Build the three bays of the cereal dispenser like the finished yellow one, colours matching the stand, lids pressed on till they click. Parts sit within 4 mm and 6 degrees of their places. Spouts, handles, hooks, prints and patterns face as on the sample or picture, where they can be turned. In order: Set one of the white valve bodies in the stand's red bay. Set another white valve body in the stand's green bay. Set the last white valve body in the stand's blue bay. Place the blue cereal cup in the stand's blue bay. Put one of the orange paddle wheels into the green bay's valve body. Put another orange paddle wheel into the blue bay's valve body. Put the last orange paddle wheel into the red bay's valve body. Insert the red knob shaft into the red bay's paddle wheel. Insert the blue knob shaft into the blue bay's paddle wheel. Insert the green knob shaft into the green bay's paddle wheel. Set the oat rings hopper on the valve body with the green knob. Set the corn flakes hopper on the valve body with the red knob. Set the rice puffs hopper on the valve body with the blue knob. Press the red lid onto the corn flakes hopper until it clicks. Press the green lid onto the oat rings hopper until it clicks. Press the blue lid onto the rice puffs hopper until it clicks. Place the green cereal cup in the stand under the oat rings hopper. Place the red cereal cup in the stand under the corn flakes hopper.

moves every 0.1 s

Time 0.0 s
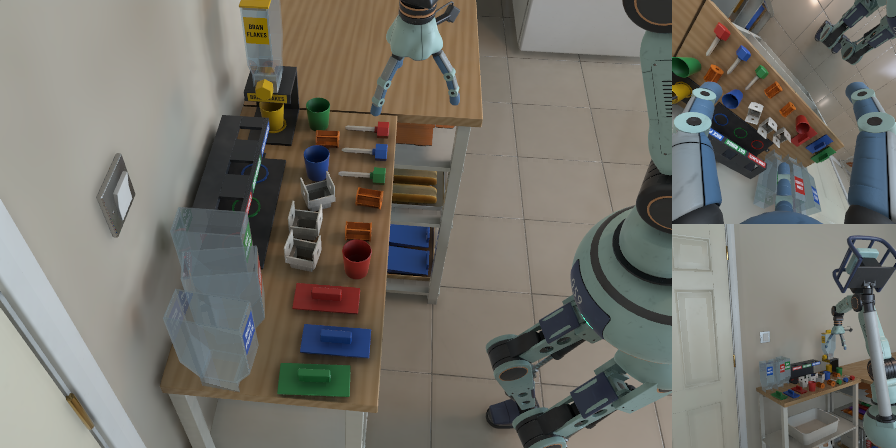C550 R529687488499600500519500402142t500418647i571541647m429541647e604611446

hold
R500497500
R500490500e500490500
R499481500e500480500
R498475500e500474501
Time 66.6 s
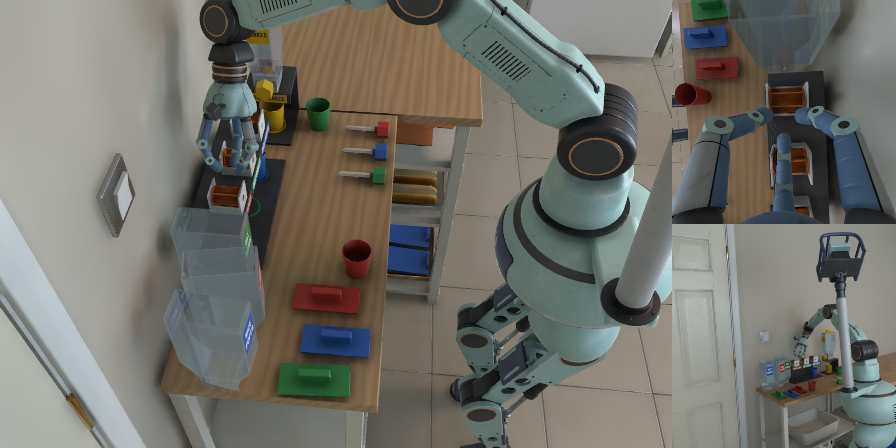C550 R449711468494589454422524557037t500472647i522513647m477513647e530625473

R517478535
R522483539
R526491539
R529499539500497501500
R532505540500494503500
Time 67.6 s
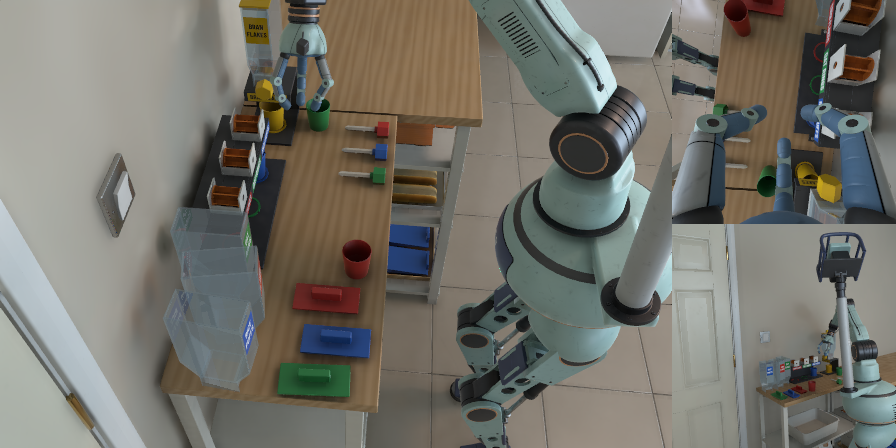C550 R480711510493588452410516541046t500469647i527515647m473516647e545618491

R534518534500489505500
R534519534500489505500
R534520533500490505500
R534522533501490505500
R534523532501490505500
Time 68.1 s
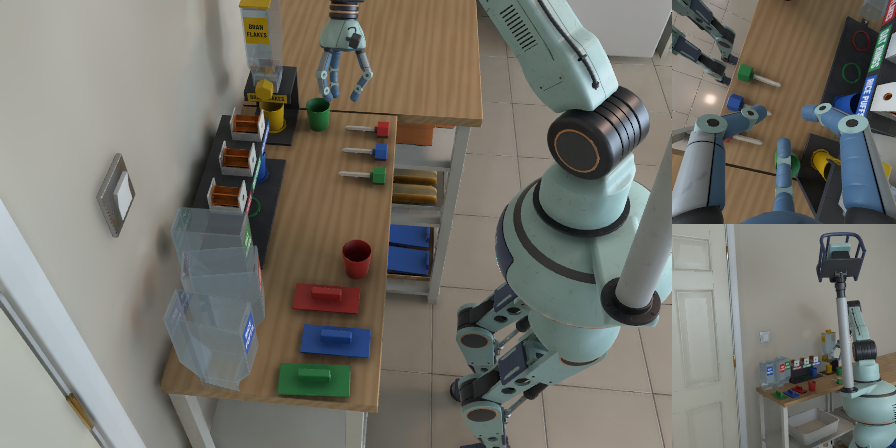C550 R500722529494587451403506523046t500469647i527515647m473516647e551622503

R533524531500491505500
R533525530500492504500
R533527528501495502500
R532530526501497501500
R528531520
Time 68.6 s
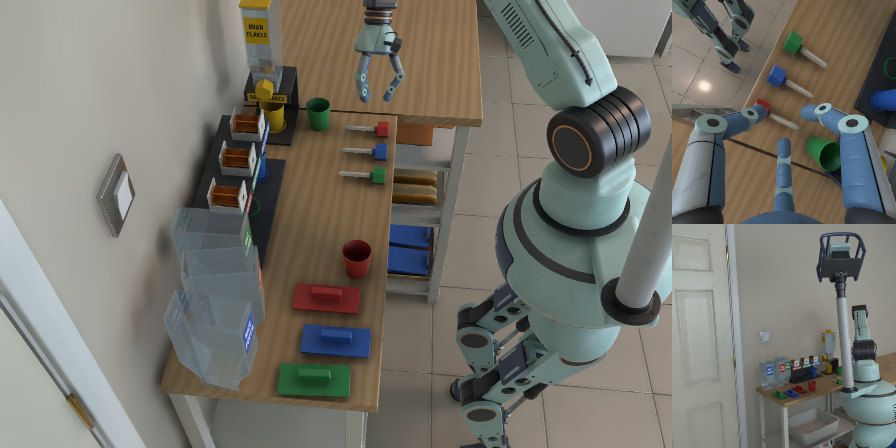C550 R516735544494587450401500511046t500469647i527515647m473516647e556630516

R523531514
R513525505500500500500
R506518498
R502509497
hold
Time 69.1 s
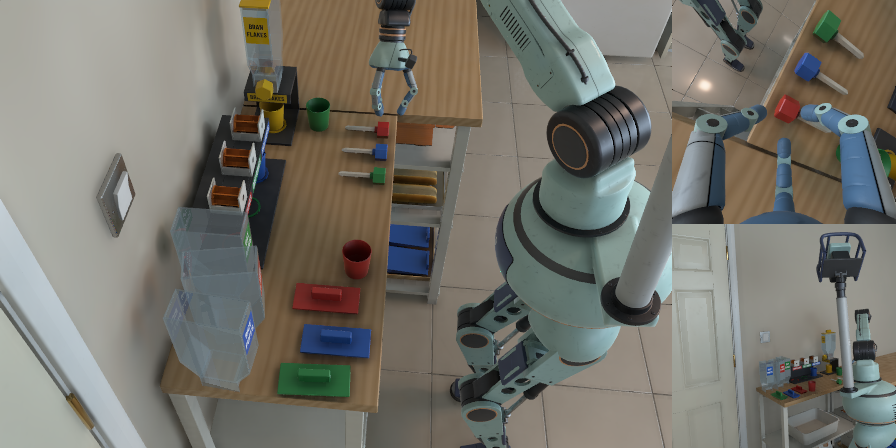C550 R525748548494586450401499510046t500469647i527515647m473516647e557637521

hold
hold
R499509495
R498518490501500501500
R498519489
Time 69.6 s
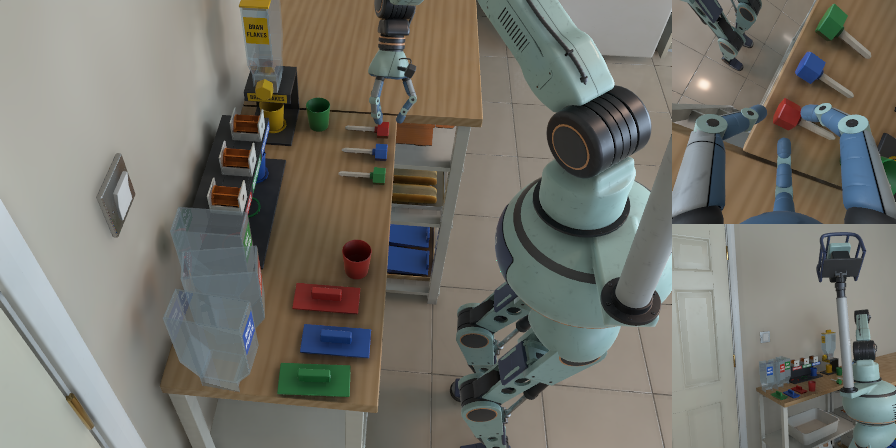C550 R524752546494587451401499510046t500469647i527515647m473516647e556638521

R500515491
R500509495
hold
hold
hold
Rt500512500i490494500m511493499
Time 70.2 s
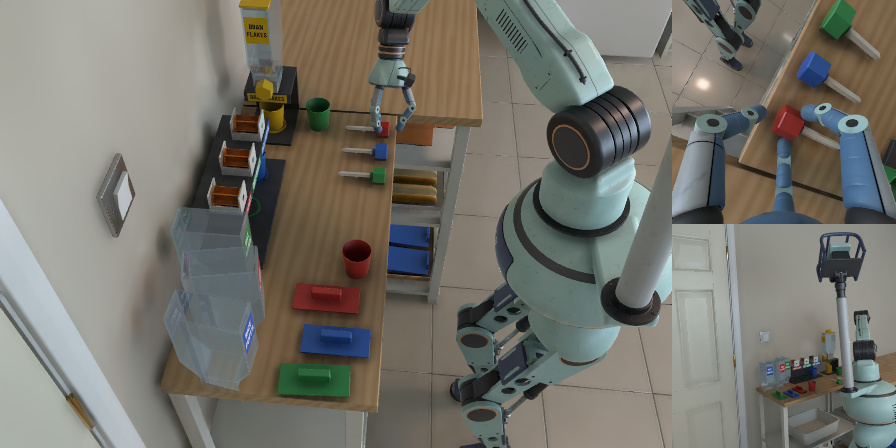C550 R524757543494587451401498510045t500469647i526515647m473516647e555639521

Rt500513500
Rt500513500i489494500m511493500
Rt500505499i496499498m503499498
Rt500503497i490496495m510497495
Rt500509494i481491490m519491490
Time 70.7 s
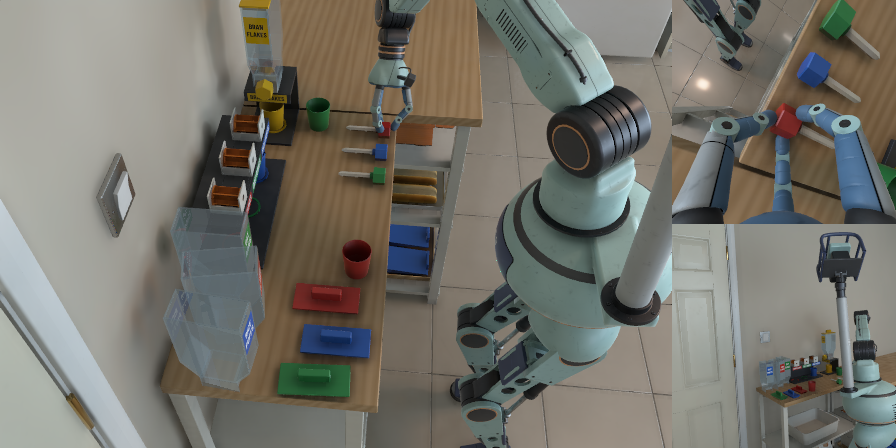C550 R524757543494587451401498510030t500482646i523511647m477511647e555639521

Rt500515491i473487485m527487485
hold
R500494500
R500484499
R497476491502500499500
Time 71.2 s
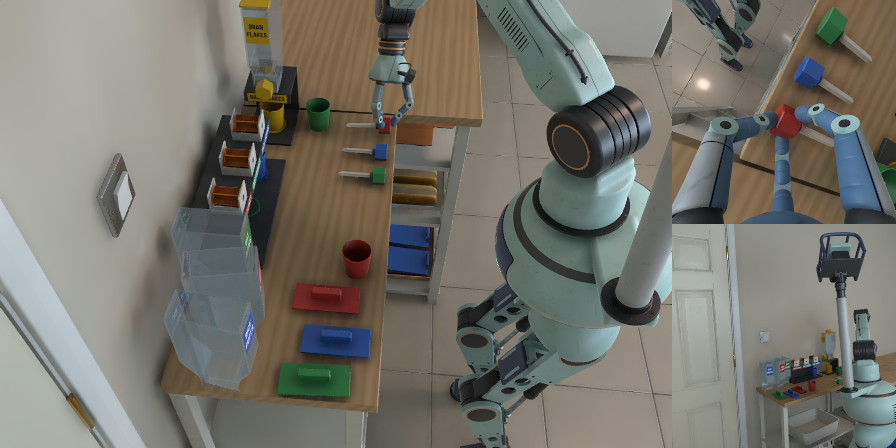C550 R524752543494587451401499510027t500484644i522510647m478510647e556637520

R491471478504500499500
R486471465506500499500
R484476458507500499500
R483479454507500499500
R483482453508500499500
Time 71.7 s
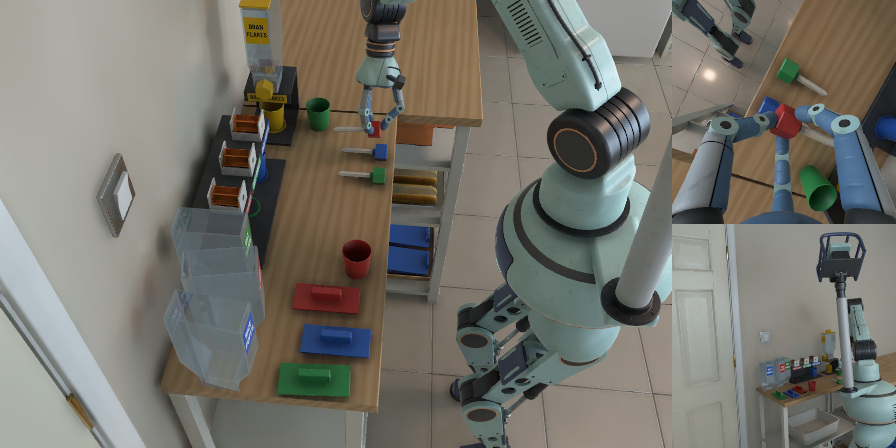C550 R516739522495593463401499510027t500484644i522510647m478510647e554618502

R483483452508500499500
R482484451508500499500
R482485452509500499500t500513494i473489485m527489485
R482485452509500499500
R481486451509500499500
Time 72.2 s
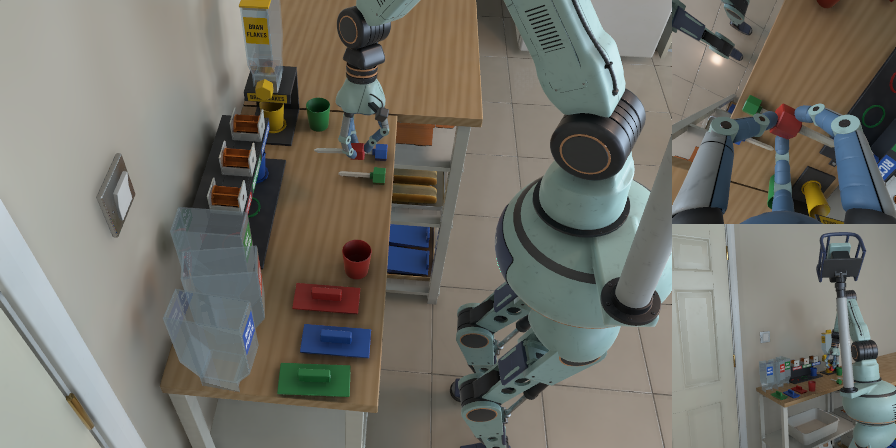C550 R507731498497598478401499511027t500484645i522510646m479510647e555604478

R481488451509500499500
R480489452509500499500
R478489453508500499500
R475490454507501499500
R473491454506501499500
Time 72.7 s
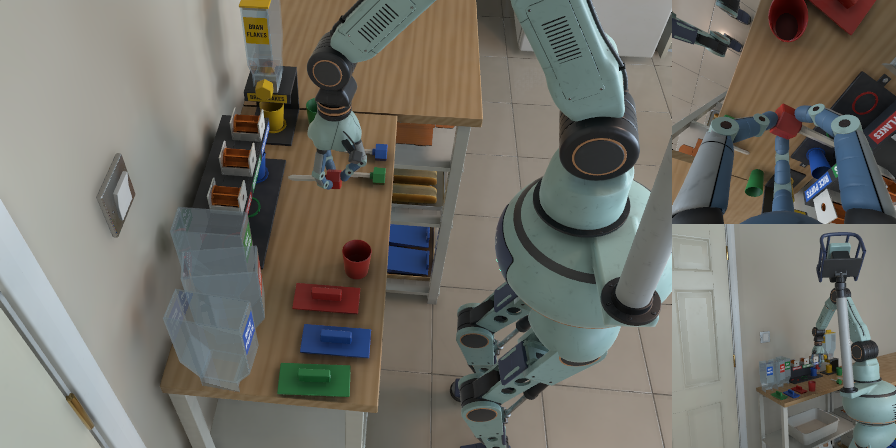C550 R494724469499600497401500511027t500484645i522510646m479510647e555601461

R472493458505500500500
R472494466
R474496476
R478499487
R486501495500500500500
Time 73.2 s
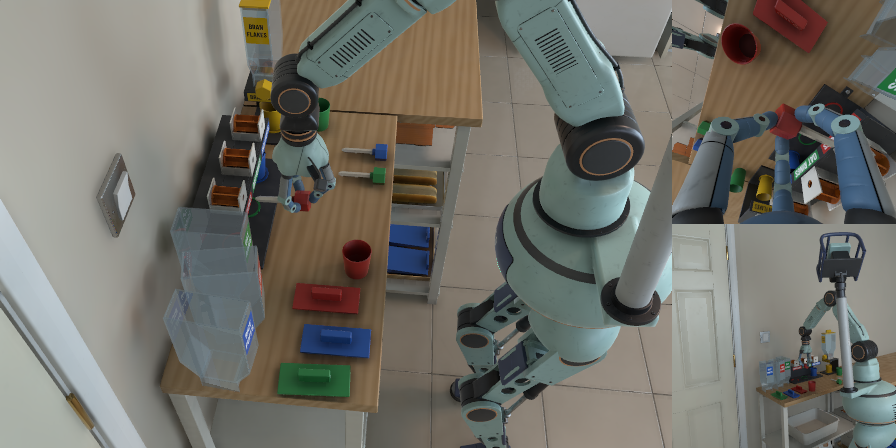C550 R481722455500600500401500511027t500484645i522510646m479510647e548605454

R494500500
Rt500512494i472490486m528490485
hold
hold
R496501500500499503500
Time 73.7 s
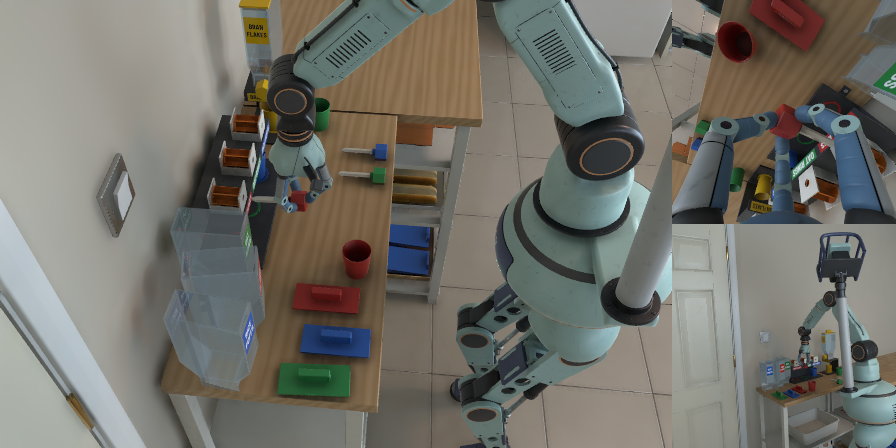C550 R479722455499600500401499511027t500484645i522510647m479510647e547605454

R492502501500499506500
R487501502500499505500
R484500502
R482500502
R481500502
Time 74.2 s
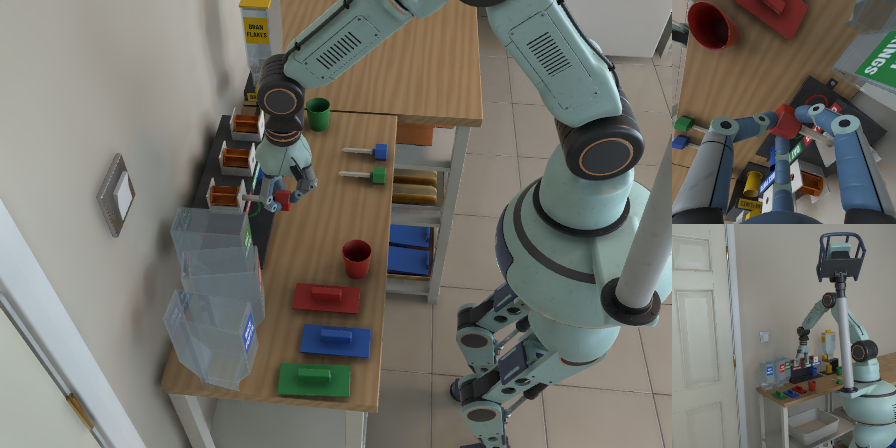C550 R471723456494600500401494509027t500484645i522510647m479510647e545607454

R481500502
R482501502
R482501502
R482500501
R484500501i471491485
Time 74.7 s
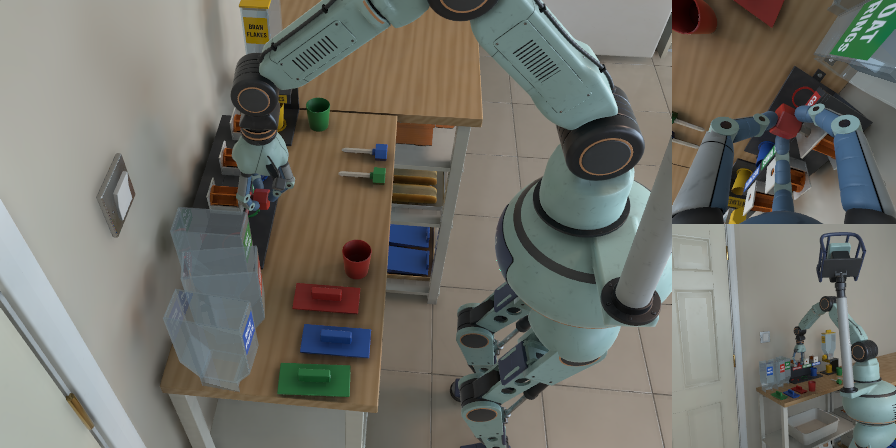C550 R461723457494600500401494509027t500484645i522510647m479510647e539613455

R488500501
R493500501
hold
hold
hold
Rt500506498i485495494m515495494
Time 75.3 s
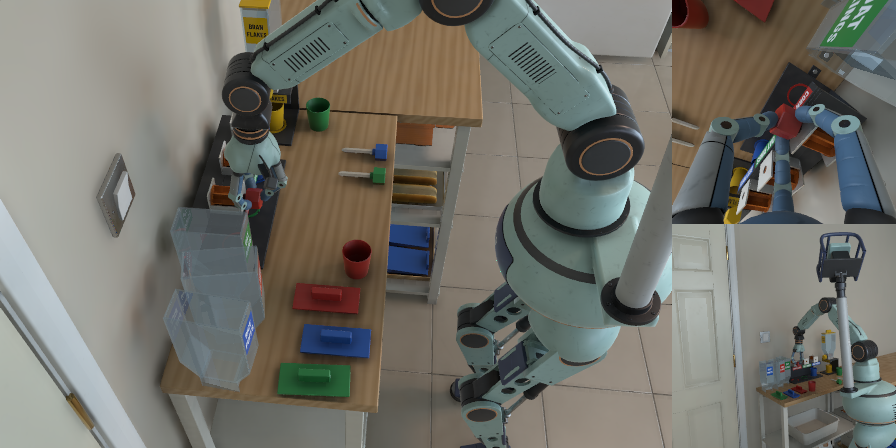C550 R459723457494600500401494509027t500484645i522511647m478510647e537614455

Rt500499500i500499500m501500500
Rt500498500i502501500m498501500
Rt500496500i503502500m497502500
Rt500490500i506505499m494504499
Rt500489501i505505499m494505499
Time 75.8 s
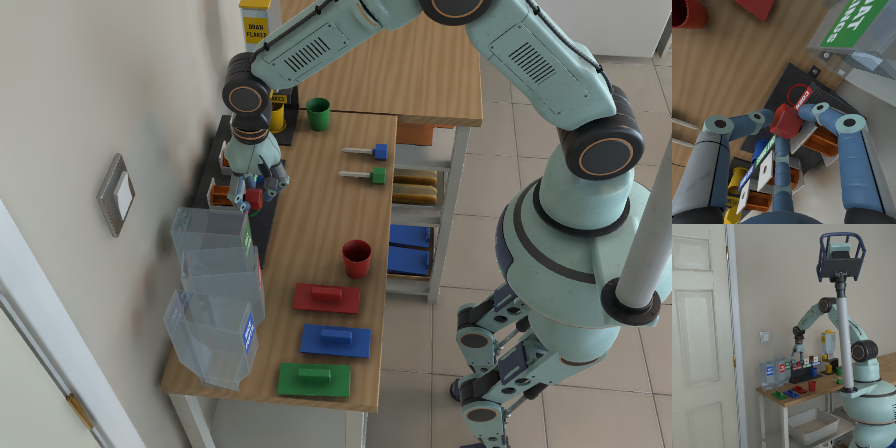C550 R459723457493600500401493509040t500476645i527514647m474513647e537614455

Ri502503500m498504500
Rt500496501i499501500m500502500
R502495500t500498501
R505485499m501500500
R510477502
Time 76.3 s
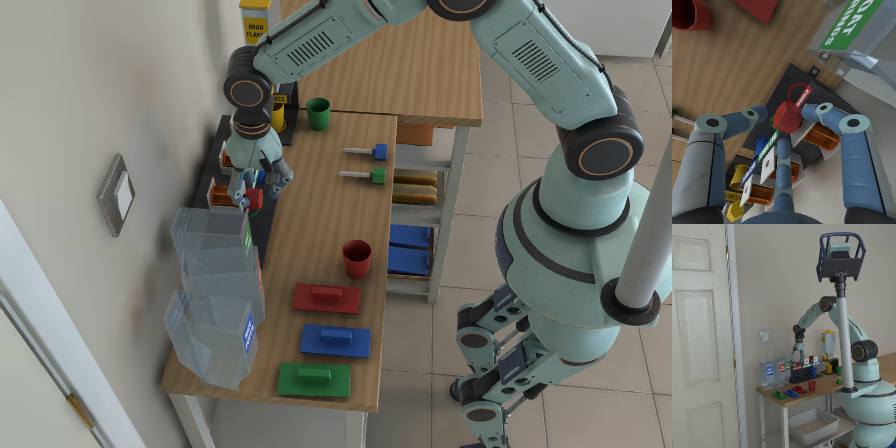C550 R460718457493600500401493509046t500469647i527516646m472516646e538613455

R516475508
R523480519
R529489530
R532498537
R532505539
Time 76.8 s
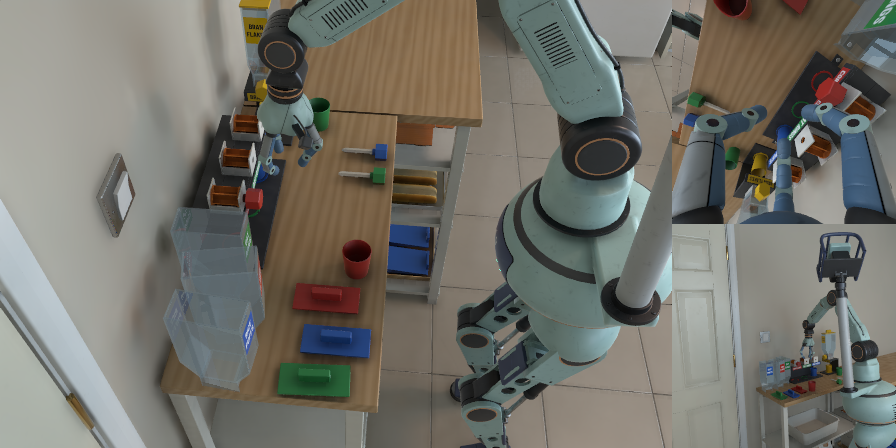C550 R473712469493600500401493509046t500469647i527516646m473516646e550604459

R532508540
R530509540
R530510539
R530511539
R530512539497500499500
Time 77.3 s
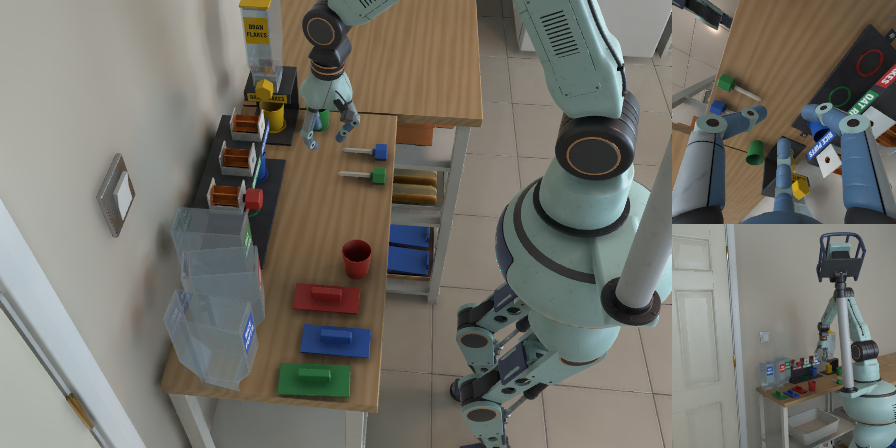C550 R492718493493600499401493509046t500469647i527516646m473516646e557600467

R530515541493500499500
R529518540489500499500
R528520539487500500500
R528522538487500500500
R528523537486500500500
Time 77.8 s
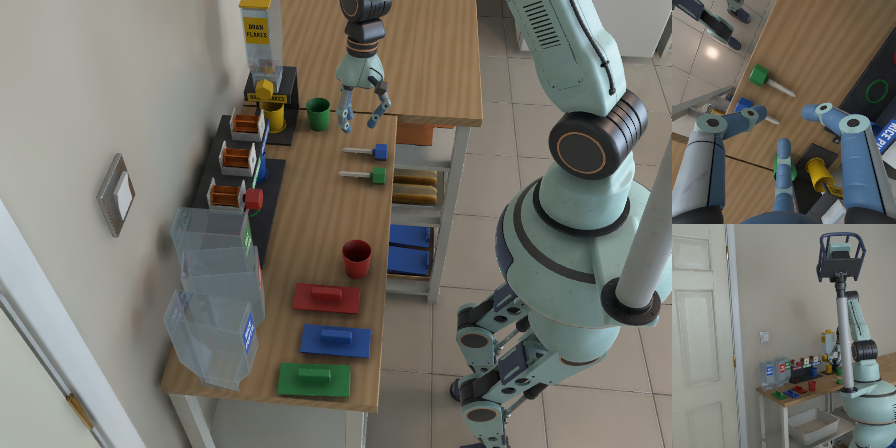C550 R508728515494597477401496510046t500469647i527516646m473516646e557606484

R528525536486500500500
R528527535486500500500
R526529529487500500500
R523532522489500500500
R516528512492499500500
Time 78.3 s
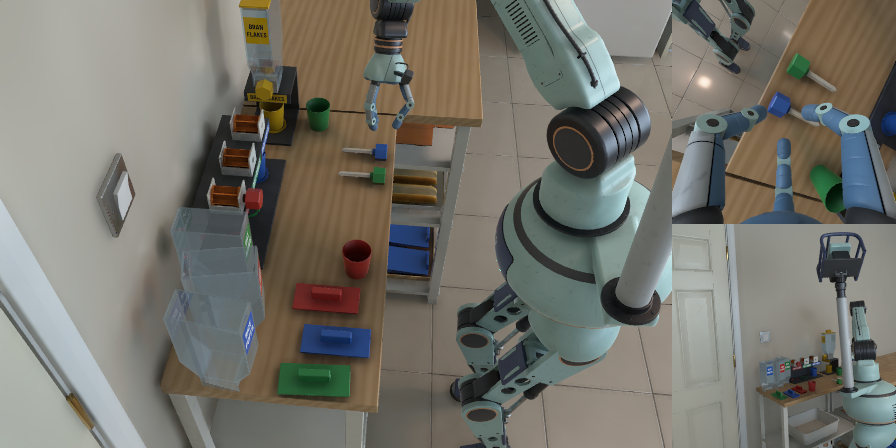C550 R522744530493588453401498511046t500469647i527516646m473516646e556622508

R508521502495500500500
R502513497498500500500
R500506498
hold
hold
hold
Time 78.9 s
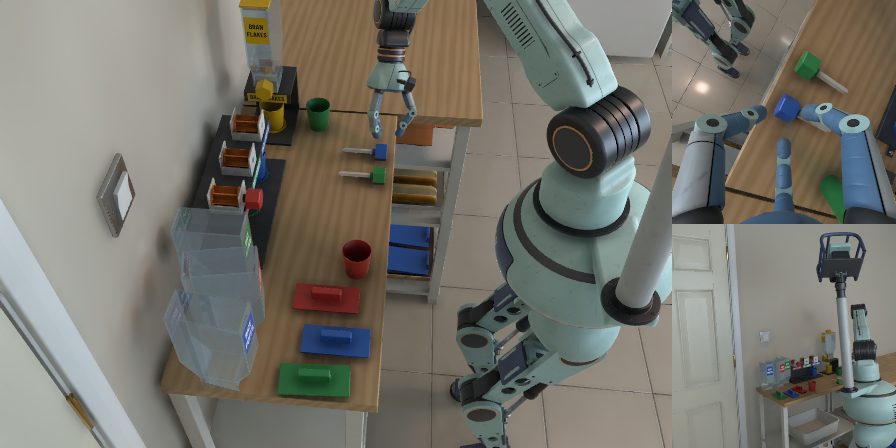C550 R523749530493587451401498511046t500469647i527516646m473516646e555627512

R500509494500500499500
R500518489
R499519488
R499515491
R500508495
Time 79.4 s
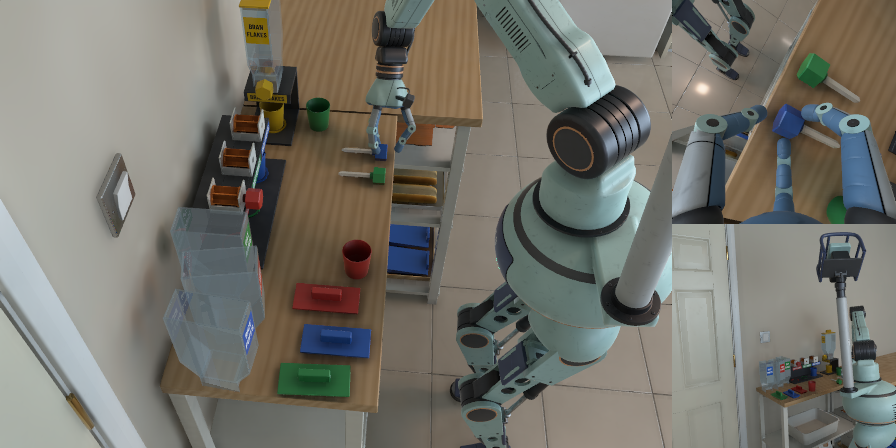C550 R522756525494587450401499510046t500469647i527516646m473516646e552631513

hold
hold
hold
Rt500512500i490494500m510494500
hold
Rt500512500i490494500m510494500
